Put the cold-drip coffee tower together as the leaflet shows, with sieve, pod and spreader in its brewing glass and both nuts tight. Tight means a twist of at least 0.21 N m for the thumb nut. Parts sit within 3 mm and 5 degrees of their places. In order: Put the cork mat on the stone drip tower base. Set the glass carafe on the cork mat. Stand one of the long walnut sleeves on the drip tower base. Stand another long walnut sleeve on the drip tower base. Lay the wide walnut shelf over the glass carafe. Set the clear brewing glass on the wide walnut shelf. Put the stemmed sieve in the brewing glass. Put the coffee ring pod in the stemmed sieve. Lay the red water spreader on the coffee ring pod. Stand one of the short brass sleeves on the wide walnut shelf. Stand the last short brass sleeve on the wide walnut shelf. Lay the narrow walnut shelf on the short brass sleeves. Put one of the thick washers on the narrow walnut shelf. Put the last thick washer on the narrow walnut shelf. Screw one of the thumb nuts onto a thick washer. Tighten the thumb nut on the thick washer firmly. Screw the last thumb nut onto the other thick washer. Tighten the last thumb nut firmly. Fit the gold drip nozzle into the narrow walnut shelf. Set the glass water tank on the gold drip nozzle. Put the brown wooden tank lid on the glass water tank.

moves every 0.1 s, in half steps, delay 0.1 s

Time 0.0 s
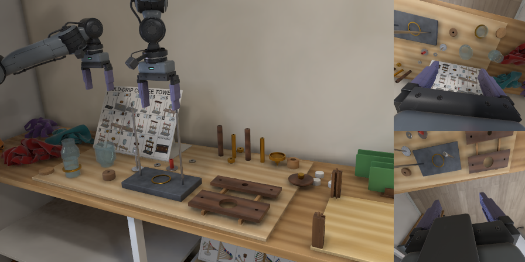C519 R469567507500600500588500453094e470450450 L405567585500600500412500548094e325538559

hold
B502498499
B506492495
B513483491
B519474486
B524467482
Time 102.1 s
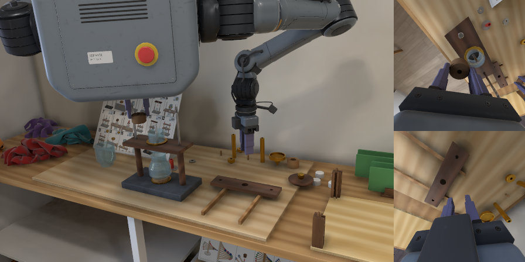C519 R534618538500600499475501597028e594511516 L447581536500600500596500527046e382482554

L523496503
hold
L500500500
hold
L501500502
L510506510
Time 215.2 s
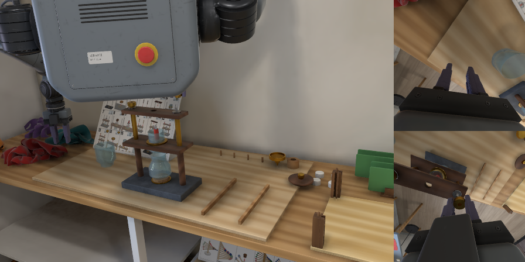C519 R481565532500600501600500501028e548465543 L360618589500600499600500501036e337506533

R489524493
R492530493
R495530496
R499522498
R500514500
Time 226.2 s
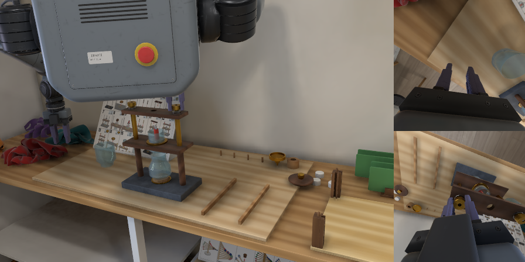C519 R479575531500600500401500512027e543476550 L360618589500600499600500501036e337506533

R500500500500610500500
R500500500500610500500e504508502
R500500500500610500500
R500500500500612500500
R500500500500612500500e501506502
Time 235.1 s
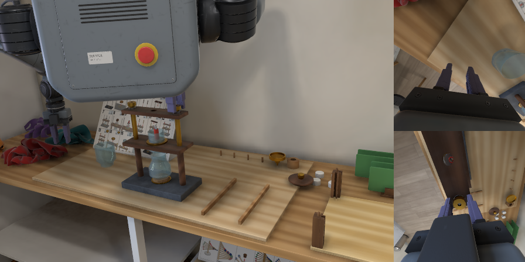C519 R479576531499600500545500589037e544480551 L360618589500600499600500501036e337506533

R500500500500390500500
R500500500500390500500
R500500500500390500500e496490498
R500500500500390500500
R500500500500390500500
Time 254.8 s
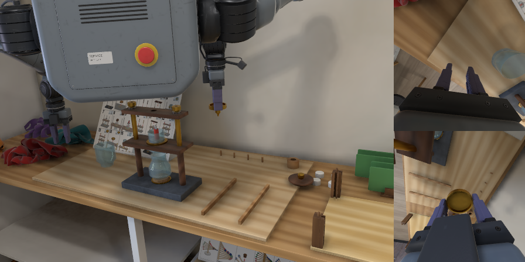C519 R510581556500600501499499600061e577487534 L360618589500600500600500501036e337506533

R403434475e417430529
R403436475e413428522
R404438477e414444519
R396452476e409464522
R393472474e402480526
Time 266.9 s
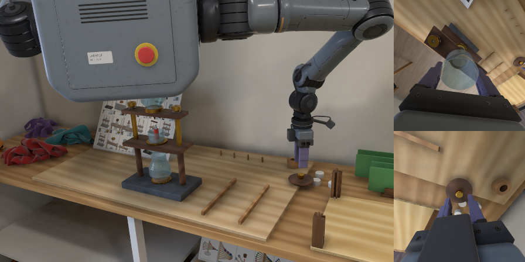C519 R579631534500600500499500600040e604511486 L459560542500600500600500501078e390463547

hold
hold
hold
hold
L500500500500500500515
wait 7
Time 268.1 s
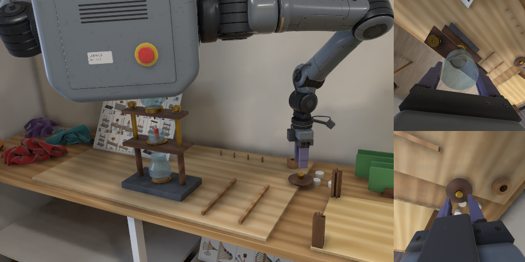C519 R579631534500600500499500600040e604511486 L459560542499600499600501501078e391463547

hold
hold
R500506500 L500490500
R502518499 L500474500
R502530499 L498456501e489472481
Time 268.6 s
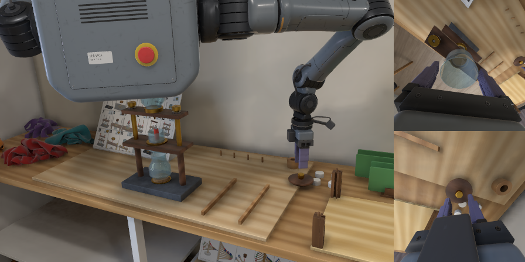C519 R579631534500600500499500600040e604511486 L459559542499600499600501501093e390463547

R502542499 L495444503e483464475
R500544500 L482446506
R500536500e495518515 L462462510
R500522500500500500460 L440484516
R499510498 L418502522
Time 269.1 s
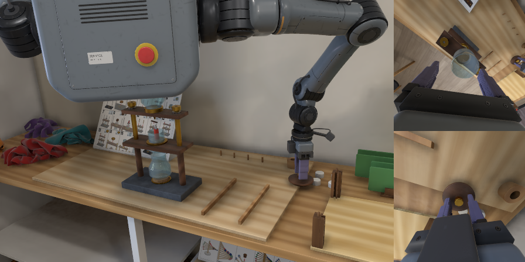C519 R579642534500600500500500600040e603515492 L453546544499600499600501501093e384456541

R499502503 L402518526
L392530530e405524476
L391538531e407528470
L391540531e410534469
L392546530e418540469
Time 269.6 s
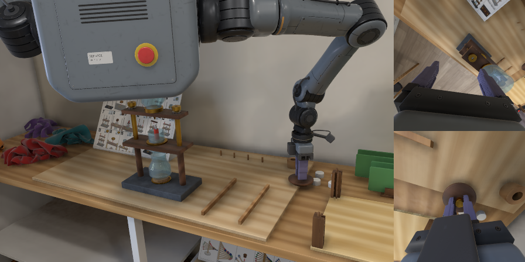C519 R579643534500600500499500600020e603516492 L425553552500600499600500501093e359461535

L397554529e425544469
L400564527e432548470
L406570524e443550473
L411574526503500501500e450550473
L422574524e459546477
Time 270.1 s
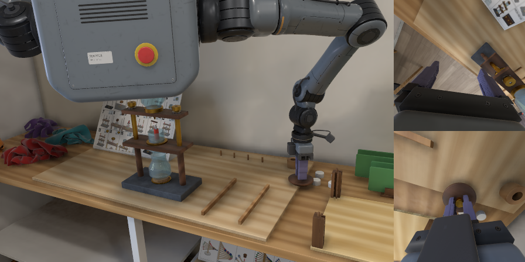C519 R579643534500600500499500600020e603516492 L398570560500600499600500501093e339474527

L437562518
L455544514
L473526509
hold
hold
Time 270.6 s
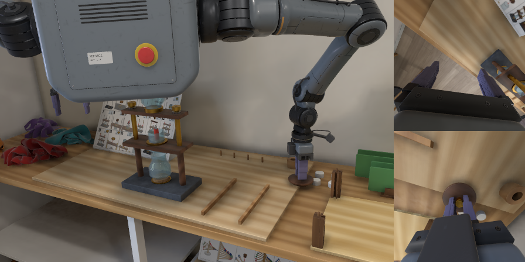C519 R579643534500600500499500600020e603516492 L384583564500600499600500501093e332484523

hold
R500482500
R497458499
R487434505
R474416510
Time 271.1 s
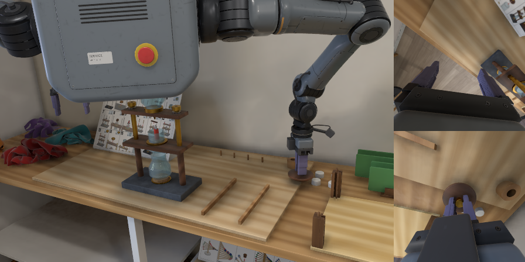C519 R579637534500600500499500600020e604514490 L384583564499600500600501501093e332484523

R455406519
R442402524
R434400526
R432398525
R432398525498500501500
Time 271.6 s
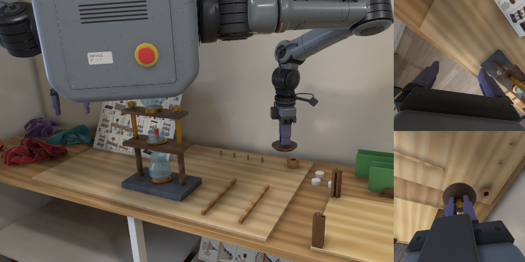C519 R565610540500600500499500600020e604510486 L384583564499600500600501501093e332484523

R432400525
R435410524e488476555
R436420521e483464558
R429422520e476446567
R419420519e463434577
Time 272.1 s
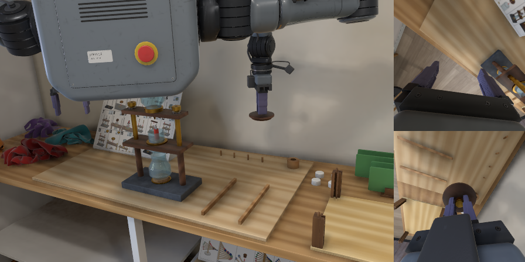C519 R546585546499600500499500600020e602504499 L384583564499600500600501501093e332483523

R410418517e452412576
R402424515e438392573
R399430512e424386564
R392436509e417400560
R389442508e415424556
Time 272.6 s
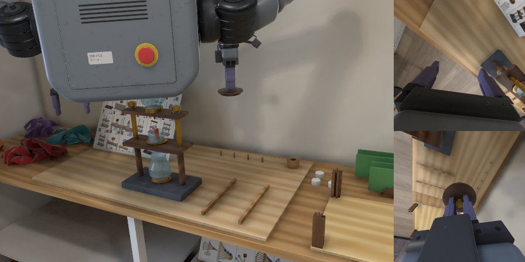C519 R521564551500600500500500600020e587478519 L385583564499600500600501501093e332484523

R387446508e411442554
R384448507e408452548
R384450502e407458542
R384454495e404464534 L500500500
R384460483e401468529
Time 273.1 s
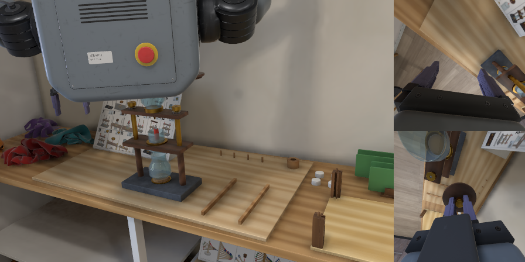C519 R489549552500600500500500600020e562461533 L384583564499600500600501501093e332483523

R389470472e403474524
R396478463e407480519
R414488462e422488513
R441494469
R466496480
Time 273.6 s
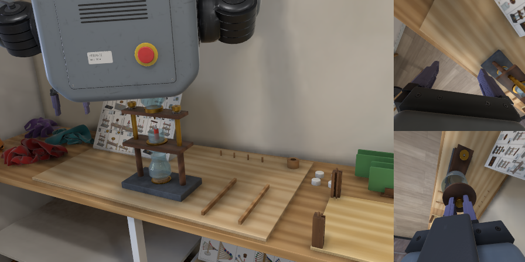C519 R462543544500600500499500600020e536454539 L384583564499600500600501501093e332483523

hold
hold
hold
hold
R502512499
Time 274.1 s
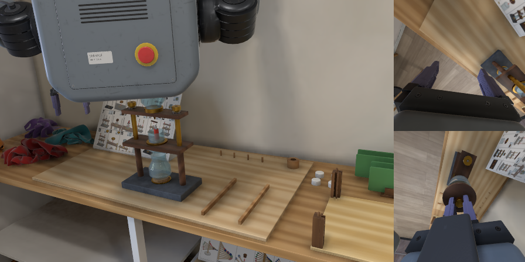C519 R459543542499600500499500600020e532454540 L384583564499600500600501501093e332484523

R502524499499500498500
R502530499
R503530501
R503524501
R500516500
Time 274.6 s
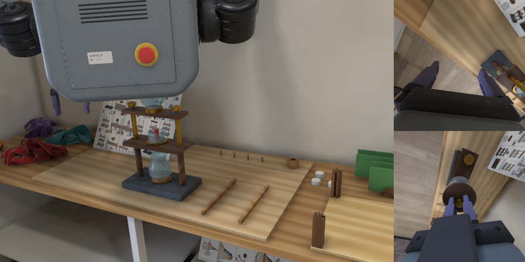C519 R460549542500600499499501600020e531457542 L384583564499600500600501501093e332484523

R498512501
R500508500
R500504500
hold
hold
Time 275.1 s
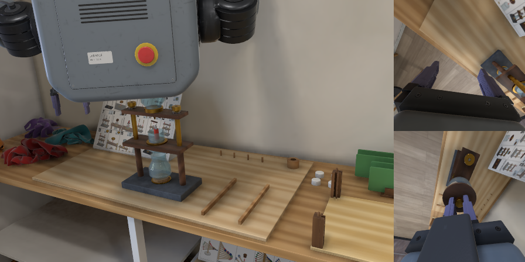C519 R460552542500600499499501600020e531459544 L384583564499600500600501501093e332484523

hold
R500500500500500500514
hold
hold
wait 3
R500490500
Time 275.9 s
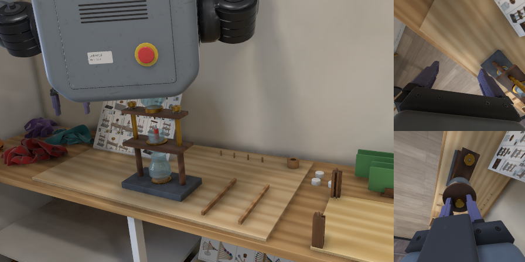C519 R460552542500600499499501600034e531459544 L384583564499600500600501501093e332484523

R500472500
R503458505
R508450514e515472478
R517460529e518476478
R525482548
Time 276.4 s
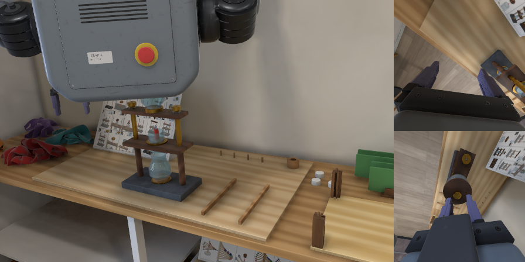C519 R461542544500600499499501600034e533455540 L384583564499600500600501501093e332483523

R534502568
R543512586
R551516597
R555518604e521514504
R554518603e512510505
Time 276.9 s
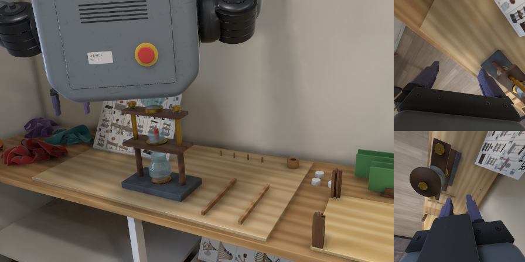C519 R473544566500600499499501600034e540457540 L384583564499600500600501501093e332484523

R550516596e504512507
R541512580503500501500e500512507
R530510556
R516506532
R505502513
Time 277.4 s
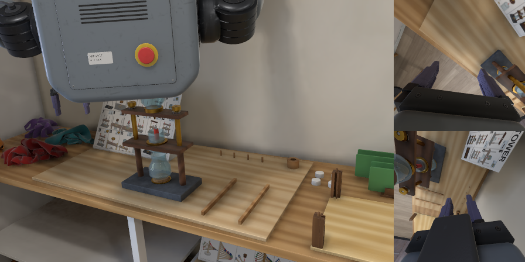C519 R484548587499600499499501600034e541460542 L385583564499600500600501501093e332484523

hold
R500500500
hold
hold
hold
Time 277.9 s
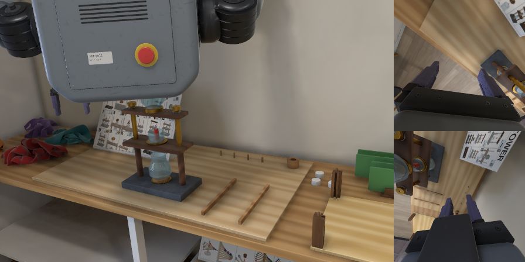C519 R484548588499600500499500600034e541460542 L384583564499600500600501501093e332484523

hold
hold
hold
hold
hold
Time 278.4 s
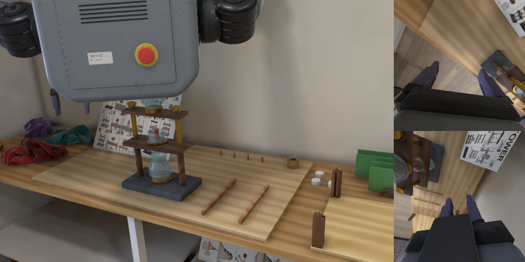C519 R484548588499600500499500600034e541460542 L384583564499600500600501501093e332484523

done
